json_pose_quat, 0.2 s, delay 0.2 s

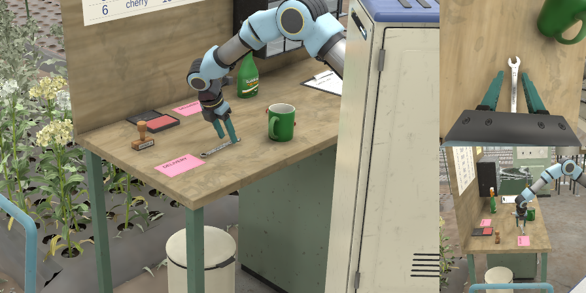R 607 -543 874, -29 -31 -91, -75 67 0, 40. Camera 571 1226 1695, 3 -90 -43, -100 -3 0
{"arm": {"position": [0.607, -0.543, 0.874], "rotation": [0.199, 0.399, -0.891, 0.087], "gripper": 0.040}}

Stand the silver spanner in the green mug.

{"arm": {"position": [0.630, -0.507, 0.866], "rotation": [0.200, 0.398, -0.891, 0.086]}}
